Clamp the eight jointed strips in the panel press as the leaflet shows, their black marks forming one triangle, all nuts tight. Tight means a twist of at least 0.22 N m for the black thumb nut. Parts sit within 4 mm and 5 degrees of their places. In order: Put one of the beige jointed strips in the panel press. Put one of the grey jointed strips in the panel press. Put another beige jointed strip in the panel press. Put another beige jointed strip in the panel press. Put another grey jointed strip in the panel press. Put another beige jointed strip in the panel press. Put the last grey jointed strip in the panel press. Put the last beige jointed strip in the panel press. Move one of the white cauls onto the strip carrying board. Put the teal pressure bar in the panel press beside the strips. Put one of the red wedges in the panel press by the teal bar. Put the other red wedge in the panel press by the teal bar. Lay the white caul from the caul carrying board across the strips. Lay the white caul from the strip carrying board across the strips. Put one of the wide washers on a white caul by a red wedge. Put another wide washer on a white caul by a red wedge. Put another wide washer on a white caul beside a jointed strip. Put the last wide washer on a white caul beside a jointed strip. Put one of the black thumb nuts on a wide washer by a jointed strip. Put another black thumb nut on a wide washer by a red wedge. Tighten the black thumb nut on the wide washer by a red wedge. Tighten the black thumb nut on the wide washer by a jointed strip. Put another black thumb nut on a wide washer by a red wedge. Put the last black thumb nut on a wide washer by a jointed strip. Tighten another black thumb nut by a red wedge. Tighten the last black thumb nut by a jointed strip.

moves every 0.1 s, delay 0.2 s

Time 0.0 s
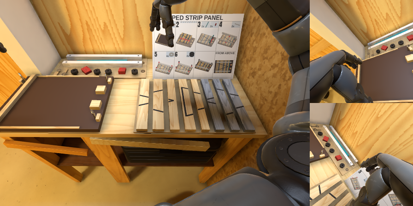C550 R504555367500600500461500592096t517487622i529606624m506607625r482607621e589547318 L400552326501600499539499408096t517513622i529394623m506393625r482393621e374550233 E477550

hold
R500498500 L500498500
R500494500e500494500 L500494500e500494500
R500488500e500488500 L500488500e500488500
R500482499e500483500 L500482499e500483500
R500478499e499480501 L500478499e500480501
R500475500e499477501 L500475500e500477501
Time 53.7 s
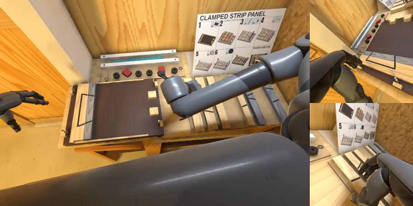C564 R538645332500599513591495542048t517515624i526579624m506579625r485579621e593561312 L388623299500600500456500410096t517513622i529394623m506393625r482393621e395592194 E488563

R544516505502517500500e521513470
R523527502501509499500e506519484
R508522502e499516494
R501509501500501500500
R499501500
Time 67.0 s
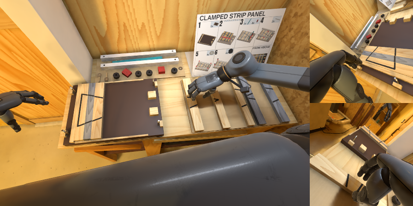C564 R549649332494600498401494488036t517520623i526573625m506573624r485573621e619558278 L388623299500600500456500410096t517513622i529394623m506393625r482393621e395592194 E488563

R568503507
R567503507
R563504506
R549508505
R532512504
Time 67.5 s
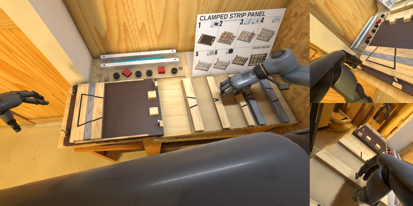C564 R590651337493600498401493489036t517520623i526573625m506573624r485573621e621555274 L388623299500600500456500410096t517513622i529394623m506393625r482393621e395592194 E488563

R515509502
R504503500
R500500500
hold
R500501500
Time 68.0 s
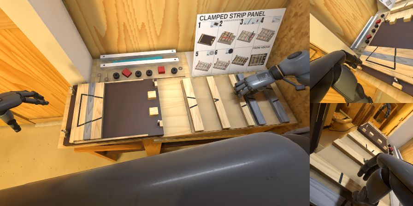C564 R606655338493600498401493489036t517520623i526573625m506573624r485573621e619561276 L388623299500600500456500410096t517513622i529394623m506393625r482393621e395592194 E488563

R500508500
R500515500
R500518500
R500517500
R499510499
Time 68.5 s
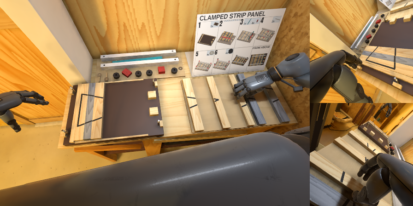C564 R606658338494600498401494489036t517520623i526573625m506573624r485573621e619564277 L388623299500600500456500410096t517513622i529394623m506393625r482393621e395592194 E488563

R500503500500500499500t500502500i500497500m500498500r500497500
Rt500504500i499495500m500496500r500495500
Rt500504500i499495500m500496500r500495500
Rt500504500i499494500m500496500r500495500
Rt500504500i500497500m500496500r500495500
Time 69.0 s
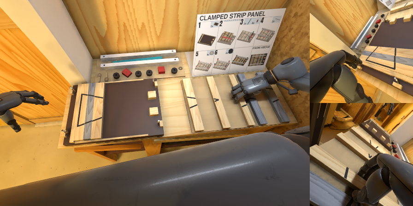C564 R606663338495600498401494489033t517522623i526570625m506571624r485571621e617567278 L388623299500600500456500410096t517513622i529394623m506393625r482393621e395592194 E488563

Rt500499500i500500499m500496500r500498500
Rm500495500r500501500
Rt500506499i500495499m500500499r500499499
Rt501514497i499491499m500499499r500498499
Rt501519496i499489498m500498499
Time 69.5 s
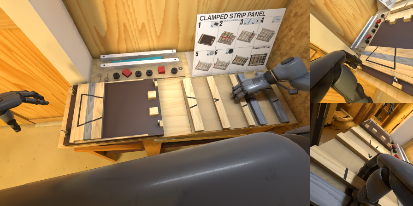C564 R606663338495600498401494489028t517522624i525567625m506567625r486567621e617567278 L388623299500600500456500410096t517513622i529394623m506393625r482393621e395592194 E488563

R500497500t501517496m500497499
R499483500m500496499
R497466500t502516496
R485454498
R469453496
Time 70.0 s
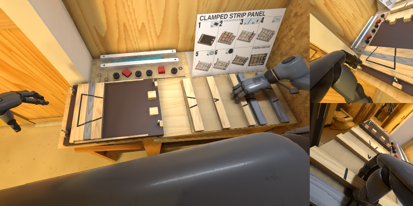C564 R606660338495600498401494489026t516524623i525566625m506567624r486567621e618565277 L388623299500600500456500410096t517513622i529394623m506393625r482393621e395592194 E488563

R452470495
R438488494
R433497494
R433499494
R433500494
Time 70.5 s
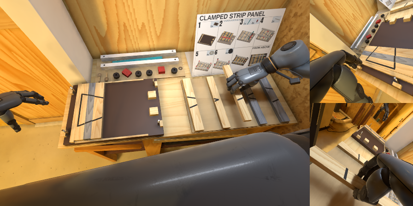C564 R586642336495600498401495489025t517524623i525566625m506566624r486567621e622548273 L388623299500600500456500410096t517513622i529394623m506393625r482393621e395592194 E488563

R432500494
R432499493
R432499493
R432499494
R433500494
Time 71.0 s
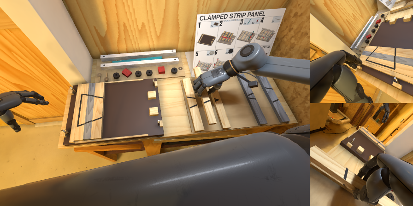C564 R549642332495600498401495489025t517524623i525566625m506566624r486567621e619554278 L388623299500600500456500410096t517513622i529394623m506393625r482393621e395592194 E488563

R433499494
R433499494
R433499494
R433499493
R432498493
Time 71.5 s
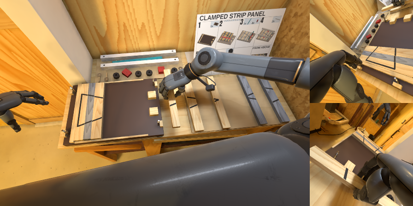C564 R512642329495600498401495488025t517524623i525566625m506566624r486567621e608566294 L388623299500600500456500410096t517513622i529394623m506393625r482393621e395592194 E488563

R433499494
R433499494
R433499493
R434502493
R438506494
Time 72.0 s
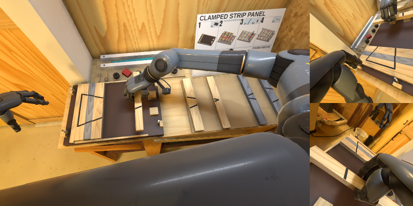C564 R476642325495600497401495488025t517524623i525566625m506566624r486567621e584576312 L388623299500600500456500410096t517513622i529394623m506393625r482393621e395592194 E488563

R457518496
R479527498
R495521499
R501507500
hold
